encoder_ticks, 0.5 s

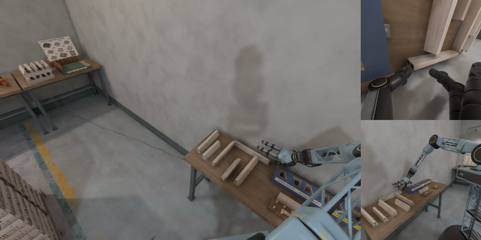R joints 70 70 24 82 36 30 -134, 664 -536 68, 59 25 -76, 55 56 62, 41, tips 0 -33 176, 30 122 159, 0 31 178, -30 122 159. Torso joints 579. Base. Camera 25 192 1021, 76 -10 -64, -13 -99 0
2843,2847,2326,2984,2454,2393,526,41,0,-33,176,30,122,159,0,31,178,-30,122,159,579,0,0,2048

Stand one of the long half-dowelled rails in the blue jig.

2732,2773,2265,3005,2384,2377,700,41,0,-34,176,30,126,156,0,31,178,-30,126,156,579,0,0,2048
